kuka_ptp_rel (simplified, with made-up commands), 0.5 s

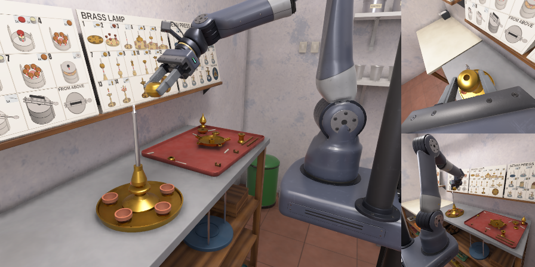R joints -19 15 94 53 50 99, 466 288 318, 24 73 -64, 95 -31 1, 50. Torso joints 479. Base. Camera 1 829 427, 49 -81 -31, -85 -52 0

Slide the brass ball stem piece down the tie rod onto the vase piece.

PTP_REL {A1 -4.06, A2 2.85, A3 -3.36, A4 -1.22, A5 -2.75, A6 3.70}
GRIP(19.7)
